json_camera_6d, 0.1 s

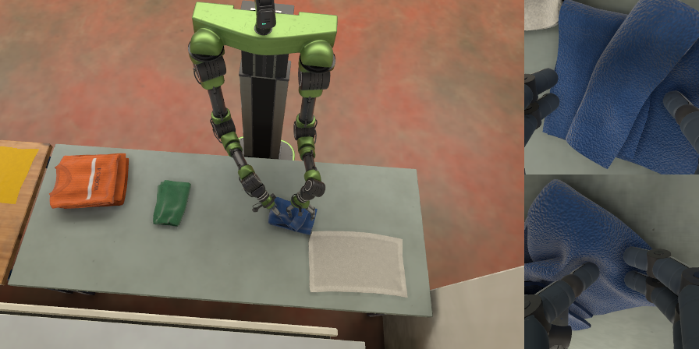R 66 176 1849, 35 41 84, -52 -66 54, 21, tips 0 -19 146, 12 18 147, -12 18 147. L 195 208 1831, 12 67 73, -98 -3 19, 90, tips 0 54 146, 12 -53 147, -12 -53 147. Base. Camera 2599, 2 -40 -91
{"right": {"position": [0.066, 0.176, 1.849], "rotation": [-0.777, 0.630, 0.019, -0.521, -0.659, 0.543], "gripper": 0.021, "thumb": [0.000, -0.019, 0.146], "index": [0.012, 0.018, 0.147], "middle": [-0.012, 0.018, 0.147]}, "left": {"position": [0.195, 0.208, 1.831], "rotation": [-0.152, 0.740, -0.655, -0.981, -0.034, 0.190], "gripper": 0.090, "thumb": [0.000, 0.054, 0.146], "index": [0.012, -0.053, 0.147], "middle": [-0.012, -0.053, 0.147]}, "base": [0.000, 0.000, 0.000]}

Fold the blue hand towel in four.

{"right": {"position": [0.065, 0.177, 1.850], "rotation": [-0.777, 0.630, 0.019, -0.520, -0.659, 0.543], "gripper": 0.021, "thumb": [0.000, -0.020, 0.145], "index": [0.012, 0.019, 0.147], "middle": [-0.012, 0.018, 0.147]}, "left": {"position": [0.195, 0.208, 1.831], "rotation": [-0.151, 0.741, -0.654, -0.981, -0.033, 0.189], "gripper": 0.090, "thumb": [0.000, 0.054, 0.146], "index": [0.012, -0.052, 0.147], "middle": [-0.012, -0.053, 0.147]}, "base": [0.000, 0.000, 0.000]}
